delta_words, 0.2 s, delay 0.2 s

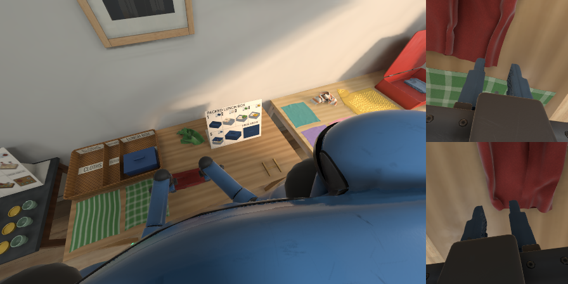R -37 903 287, 0 100 0, -34 0 94, 32. L -248 904 217, 0 100 -1, 34 -1 -94, 32. Base. Camera 1726, 0 85 52, 100 0 0

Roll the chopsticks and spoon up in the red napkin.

R down 13 L left 1 down 13 away 3 close 3 B500500500
